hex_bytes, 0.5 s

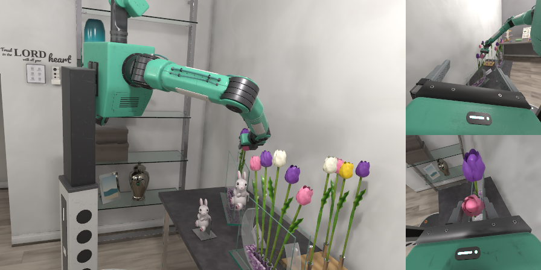R 238 379 1447, -14 57 81, 98 -5 21, 46. L -301 68 1888, 82 7 -57, -55 41 -73, 110. Base. Camera 1528, 2 23 97, 100 -8 0

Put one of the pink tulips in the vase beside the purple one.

7CB800833802809807577800800800800800800000800800800
